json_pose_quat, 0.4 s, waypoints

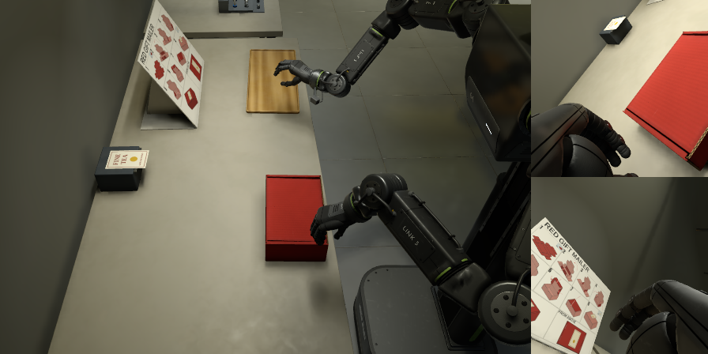R 539 -498 148, 68 -40 -62, 53 -31 79, 26, tips 13 20 105, 18 58 105, 3 58 105, -10 59 102, -23 61 92. L 440 160 173, -7 2 -100, -97 25 7, 16, tips 13 -25 104, 17 -54 105, 3 -53 105, -11 -55 102, -23 -56 92. Base. Camera 590 774 991, 0 -70 -72, -100 0 1
{"right": {"position": [0.539, -0.498, 0.148], "rotation": [0.379, 0.780, 0.447, 0.219], "gripper": 0.026, "thumb": [0.013, 0.020, 0.105], "index": [0.018, 0.058, 0.105], "middle": [0.003, 0.058, 0.105], "ring": [-0.010, 0.059, 0.102], "little": [-0.023, 0.061, 0.092]}, "left": {"position": [0.440, 0.160, 0.173], "rotation": [0.020, 0.612, -0.790, -0.030], "gripper": 0.016, "thumb": [0.013, -0.025, 0.104], "index": [0.017, -0.054, 0.105], "middle": [0.003, -0.053, 0.105], "ring": [-0.011, -0.055, 0.102], "little": [-0.023, -0.056, 0.092]}, "base": [0.000, 0.000, 0.000]}

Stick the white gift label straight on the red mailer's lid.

{"right": {"position": [0.538, -0.498, 0.148], "middle": [0.004, 0.059, 0.105], "ring": [-0.010, 0.060, 0.102], "little": [-0.023, 0.060, 0.092]}, "left": {"position": [0.439, 0.160, 0.173], "index": [0.017, -0.053, 0.105], "middle": [0.003, -0.054, 0.105]}, "base": [0.004, -0.002, 0.014]}
